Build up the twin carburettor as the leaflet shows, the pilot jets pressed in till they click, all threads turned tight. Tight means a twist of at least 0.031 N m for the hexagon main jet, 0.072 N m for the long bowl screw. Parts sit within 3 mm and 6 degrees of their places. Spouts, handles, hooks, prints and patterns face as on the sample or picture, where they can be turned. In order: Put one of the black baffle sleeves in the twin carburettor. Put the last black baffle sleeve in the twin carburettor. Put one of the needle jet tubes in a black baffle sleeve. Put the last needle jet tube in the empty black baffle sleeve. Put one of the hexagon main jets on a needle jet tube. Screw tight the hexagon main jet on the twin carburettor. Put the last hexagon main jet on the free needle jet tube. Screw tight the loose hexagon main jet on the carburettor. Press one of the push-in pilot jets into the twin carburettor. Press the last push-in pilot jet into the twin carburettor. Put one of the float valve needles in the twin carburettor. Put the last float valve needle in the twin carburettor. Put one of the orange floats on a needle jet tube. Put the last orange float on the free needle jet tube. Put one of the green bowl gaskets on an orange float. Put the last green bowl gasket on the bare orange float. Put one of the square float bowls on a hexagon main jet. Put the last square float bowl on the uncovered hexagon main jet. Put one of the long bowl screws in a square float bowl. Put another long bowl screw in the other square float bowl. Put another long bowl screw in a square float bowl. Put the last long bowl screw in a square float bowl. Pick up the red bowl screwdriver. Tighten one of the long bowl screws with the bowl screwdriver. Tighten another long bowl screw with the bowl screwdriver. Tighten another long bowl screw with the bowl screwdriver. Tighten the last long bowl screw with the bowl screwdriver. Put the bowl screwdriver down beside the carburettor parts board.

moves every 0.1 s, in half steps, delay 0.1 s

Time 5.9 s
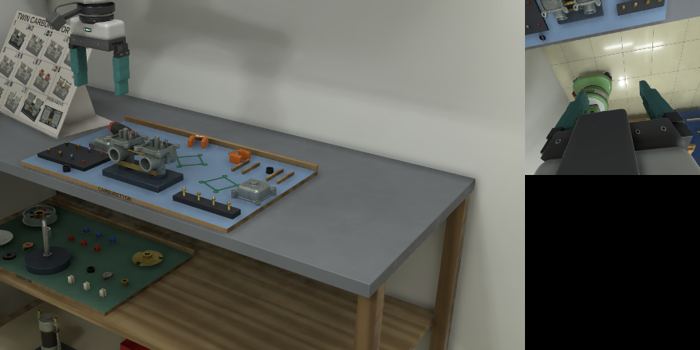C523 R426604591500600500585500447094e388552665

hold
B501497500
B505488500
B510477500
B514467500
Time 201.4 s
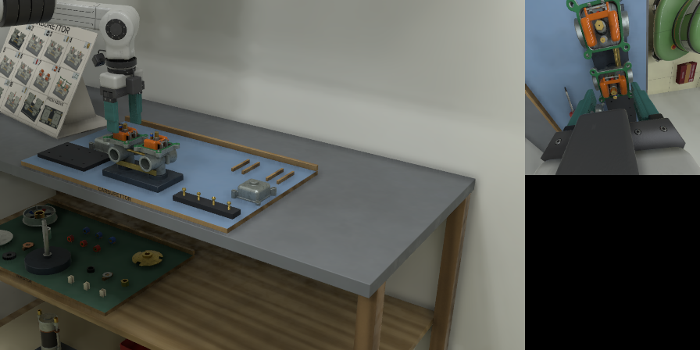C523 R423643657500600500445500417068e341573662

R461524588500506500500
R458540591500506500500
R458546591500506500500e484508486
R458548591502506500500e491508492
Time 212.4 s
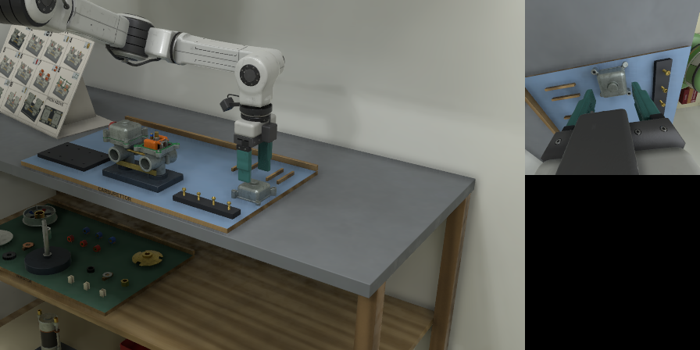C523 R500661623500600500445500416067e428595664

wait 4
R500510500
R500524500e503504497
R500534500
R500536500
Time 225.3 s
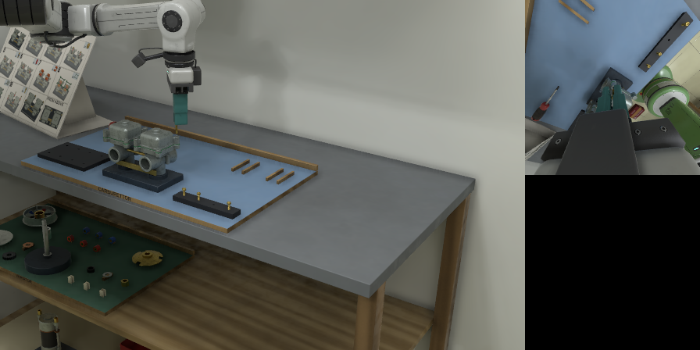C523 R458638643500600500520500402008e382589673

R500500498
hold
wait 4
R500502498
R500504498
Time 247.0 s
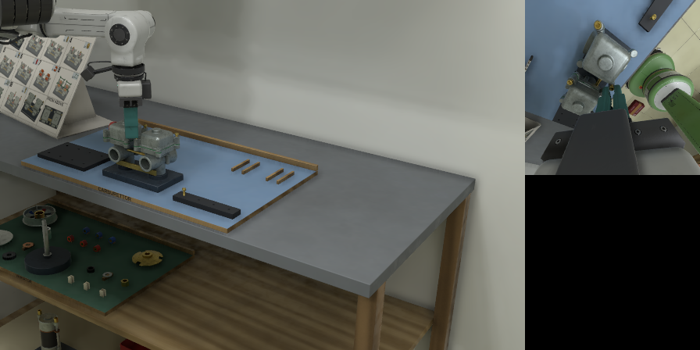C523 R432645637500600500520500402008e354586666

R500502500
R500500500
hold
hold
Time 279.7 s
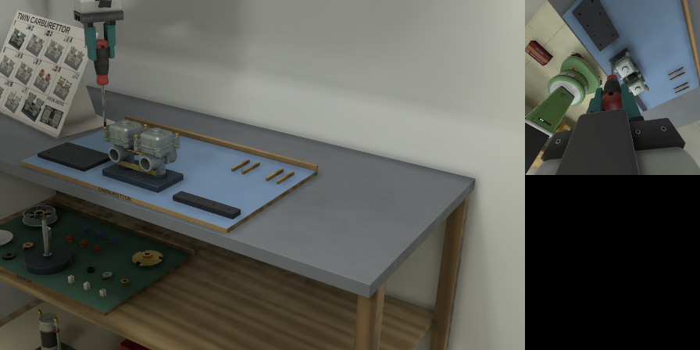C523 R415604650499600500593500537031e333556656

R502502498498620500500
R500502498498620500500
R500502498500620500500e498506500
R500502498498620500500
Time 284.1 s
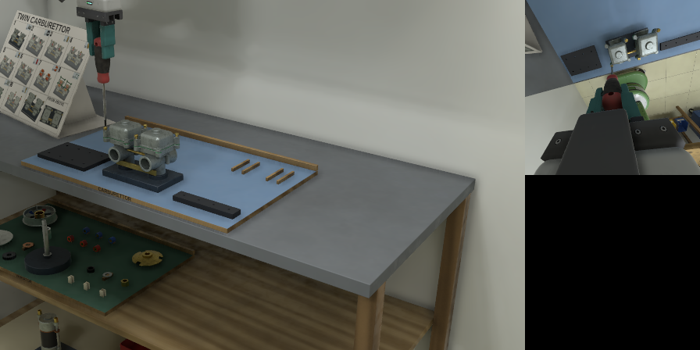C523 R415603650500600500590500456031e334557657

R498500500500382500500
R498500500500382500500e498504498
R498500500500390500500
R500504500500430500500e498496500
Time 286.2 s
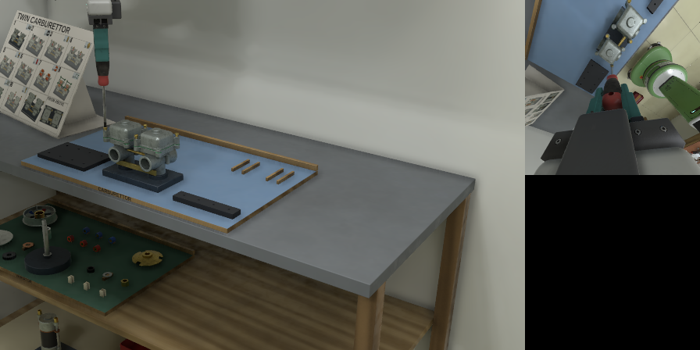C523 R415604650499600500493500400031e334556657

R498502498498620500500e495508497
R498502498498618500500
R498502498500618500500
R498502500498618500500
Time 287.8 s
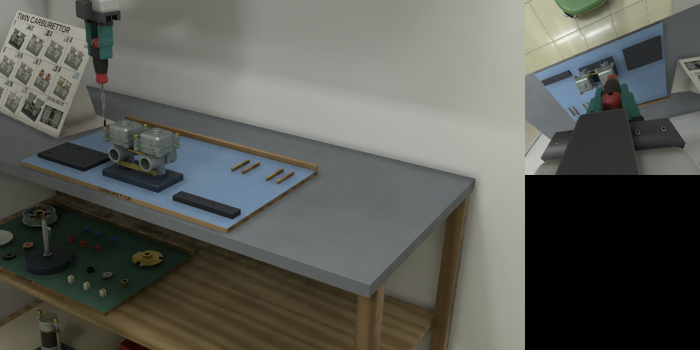C523 R414603650500600500409500541031e333557656

R500500498502384500500
R502500498502382500500e502506502
R502498498500382500500
R502498500500382500500e502496502
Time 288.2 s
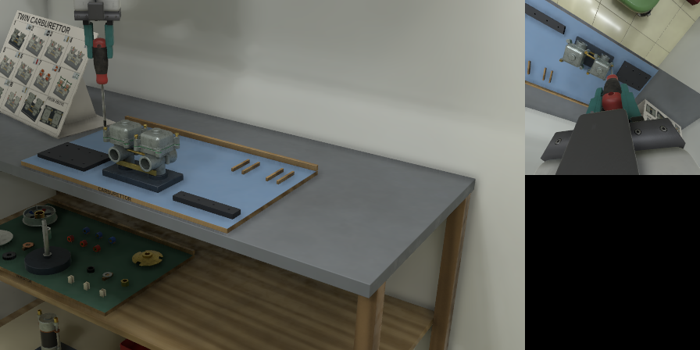C523 R414603650500600500405500468031e333558656

R502500500500382500500e502488502
R502500500500382500500
R502498500500382500500e500502502
R500498500500382500500
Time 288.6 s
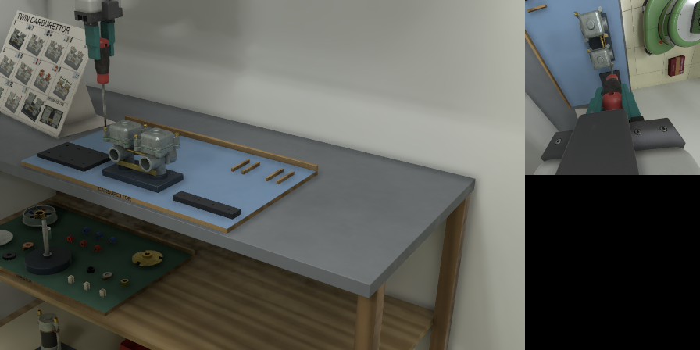C523 R415603650500600500462500407031e334557657

R500498500500382500500e500498500
R500500500500382500500e500486500
R500500502500384500500
R500500502500384500500
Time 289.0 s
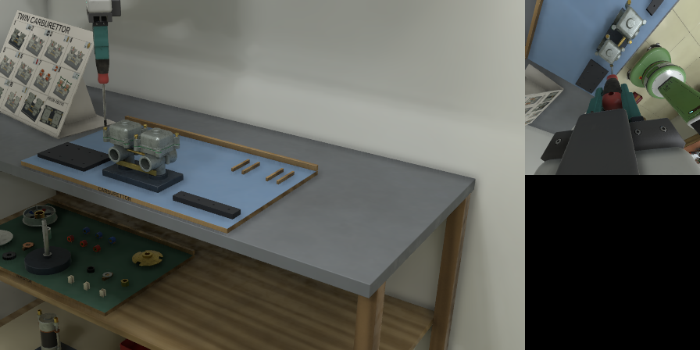C523 R415603650500600500545500411031e333556657

R500498502500382500500
R500498500500382500500e502504500
R500500500500382500500e500490500
R500500500500382500500e498484502
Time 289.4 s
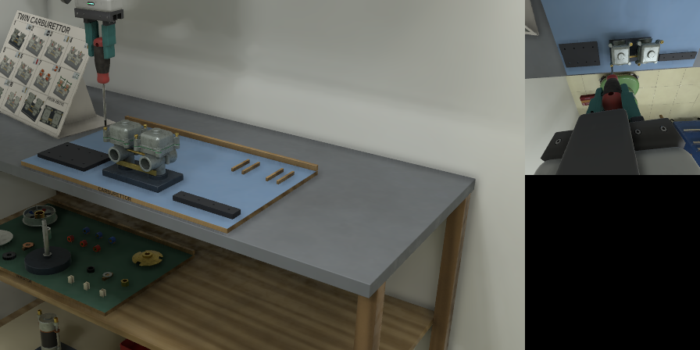C523 R415603650500600500597500475031e333557656

R500498502500382500500
R498500500500390500500
R498504500500430500500
R498510500500472500500
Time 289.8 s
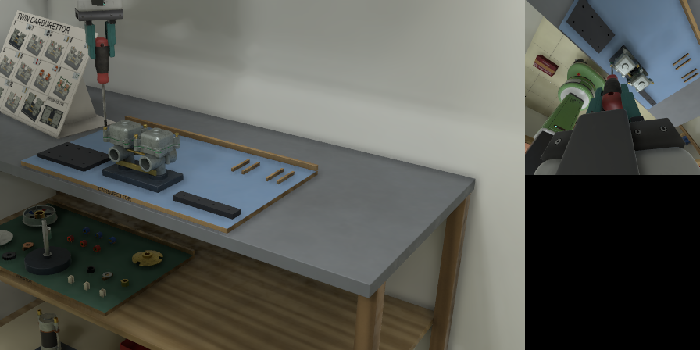C523 R415603650500600500585500552031e333557656

R500508500
hold
hold
R502502500500548500500
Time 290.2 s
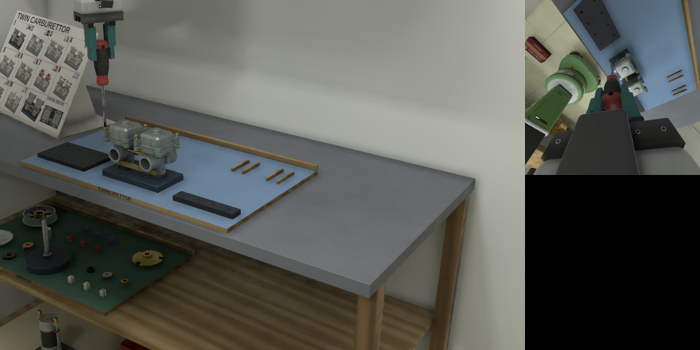C523 R414604650500600500582500557031e333558656

R502502498500596500500e500488502
R502502498500618500500
R502502498500620500500e502504500
R500502498498618500500
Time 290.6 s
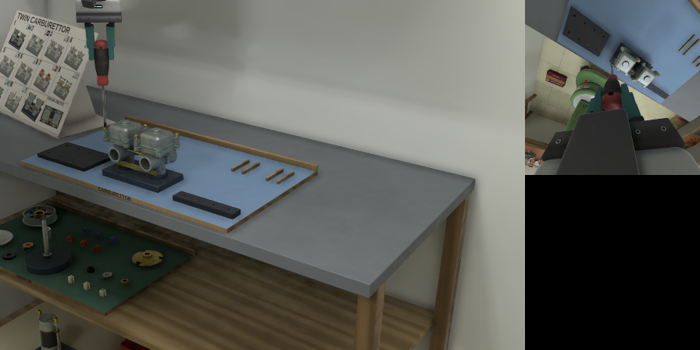C523 R415604650499600500599501485031e334556657

R500502498498618500500
R500502498498620500500
R500502498500620500500e498502500
R500502498500618500500
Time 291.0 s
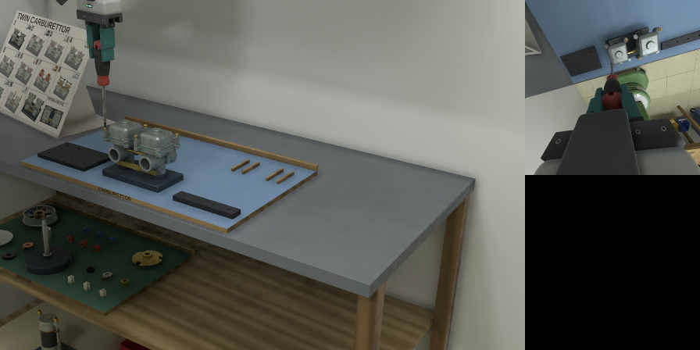C523 R415604650499600500562500421031e334556657

R500502498500618500500
R500502498498620500500
R498502498498620500500e501512496
R498502498498618500500
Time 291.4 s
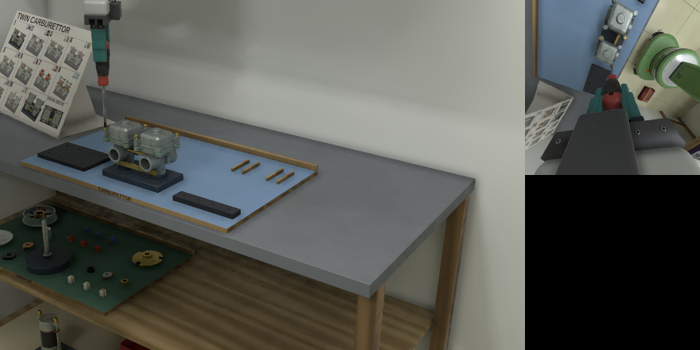C523 R415604650499600500471500404031e334556657

R498502498498618500500
R498502498498618500500
R498502500500618500500e497506497
R498502500498618500500
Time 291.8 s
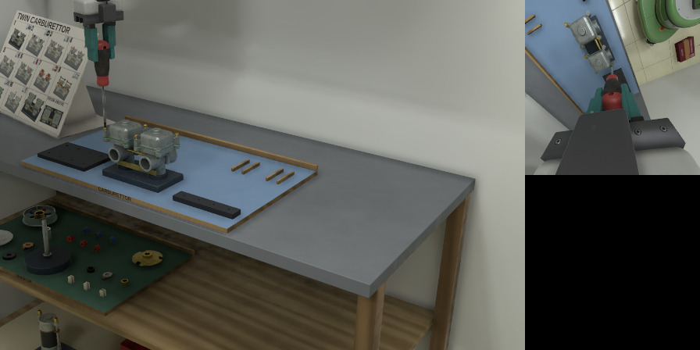C523 R415604650499600500414500450031e333557656

R498502500498618500500
R498502500500618500500
R498502500500618500500e498506498
R500502502498618500500
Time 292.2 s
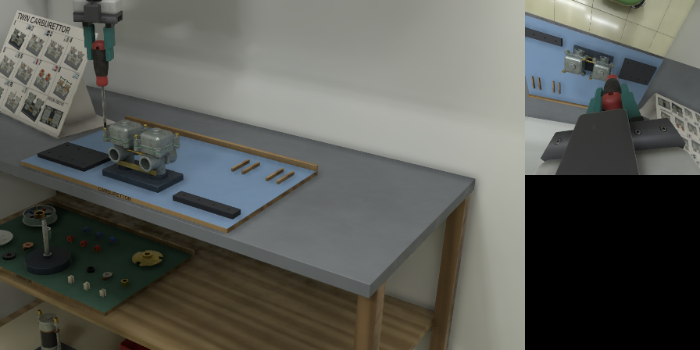C523 R414604650500600500409500542031e333556656

R500500502498612500500
R500496500500572500500
R500490498500520500500
R500490498500456500500
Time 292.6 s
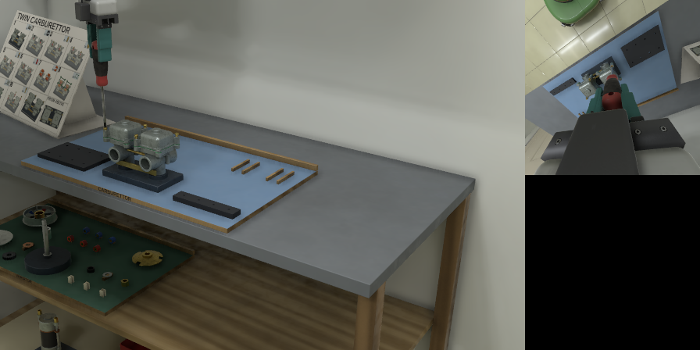C523 R414604650500600500442500581031e333556656

R500496500500408500500
R500498498500386500500
R500498498500384500500e500504500
R502500498500384500500e500488502
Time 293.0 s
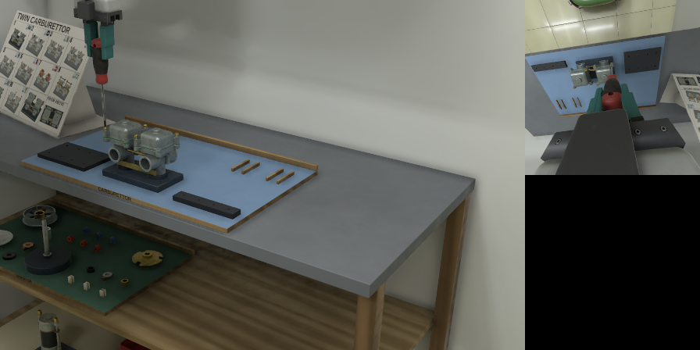C523 R414603650500600500405500531031e333557656

R502500498502382500500
R502498498502382500500
R500498498500382500500e500506500
R500500500500382500500
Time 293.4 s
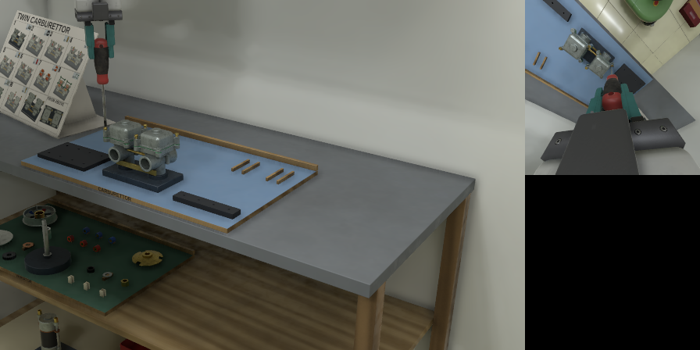C523 R415603649500600500414500449031e333557656

R502500500500382500500e500492502
R502498500500382500500
R502498500500382500500e500496502
R502500502500384500500
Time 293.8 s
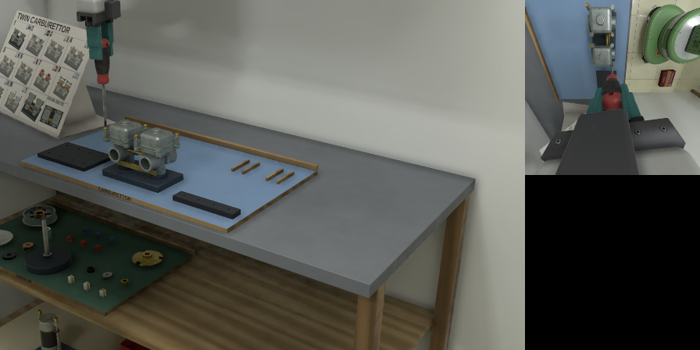C523 R415603650500600500483500401031e334557657

R502500502500384500500
R500498500500382500500e500494500
R500498500500382500500
R500498502500382500500e498496500
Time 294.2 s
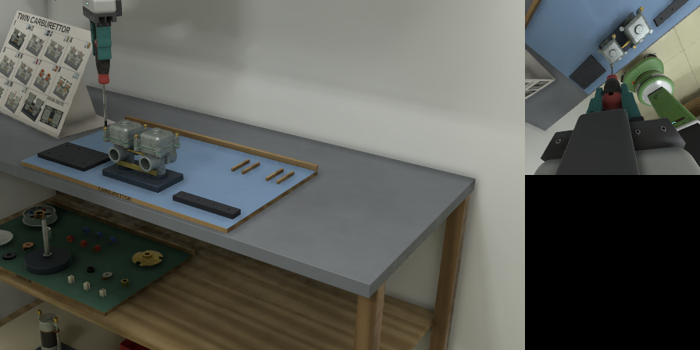C523 R415603650500600500571500429031e334556657

R500500502500382500500
R498500502500382500500
R498500500500382500500e498496498
R498498500500382500500e496482499
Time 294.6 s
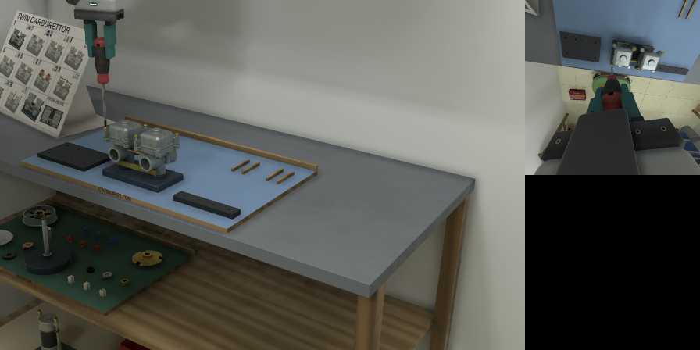C523 R415603650500600500600500497031e333557656

R500498500500390500500
R500506500500430500500
R500510500
R498508500500496500500
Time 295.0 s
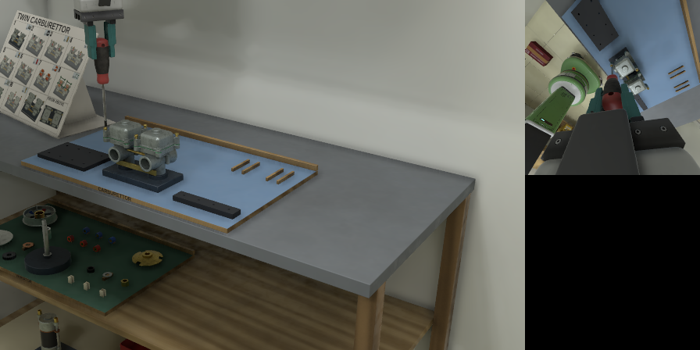C523 R415604650500600500583500556031e333557656

hold
hold
R500502498500500500500
hold
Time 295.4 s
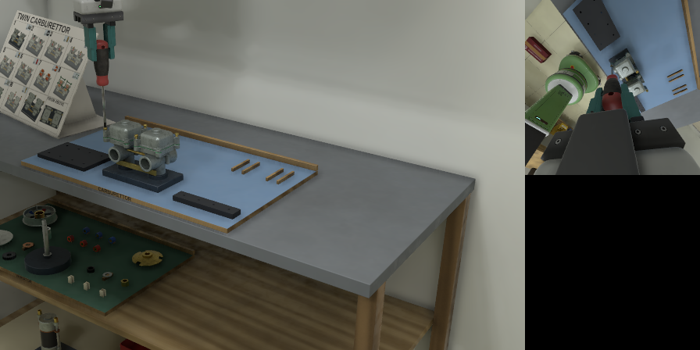C523 R414604650500600500582500557031e333557656

hold
R502502500500548500500
R502502500500596500500
R502502498500616500500
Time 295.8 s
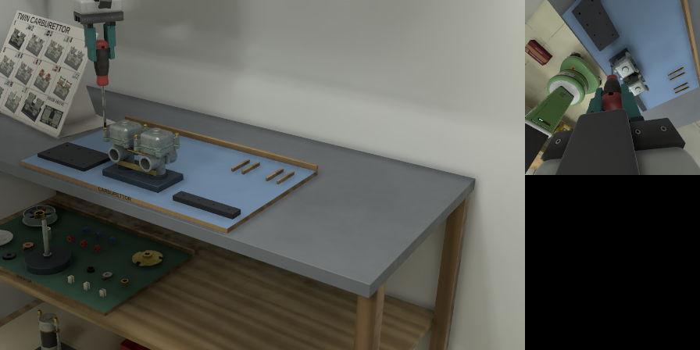C523 R415604650500600500593500537031e333557656

R502502498500614500500
R500502498500588500500
R500502500500560500500
R500502500500544500500
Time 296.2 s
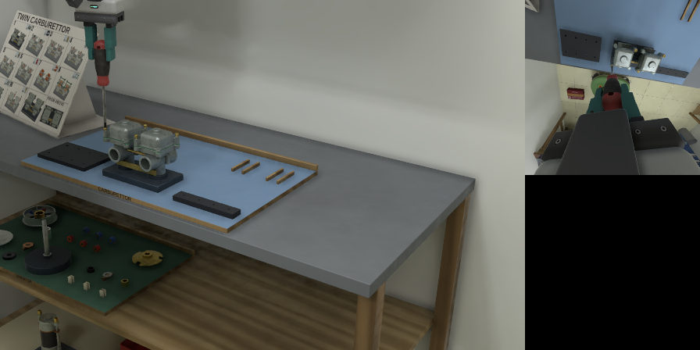C523 R415604650500600500594500465031e333556656

R500502500500542500500
R500502500500540500500
R500502498500546500500
R500502498500572500500e502512498
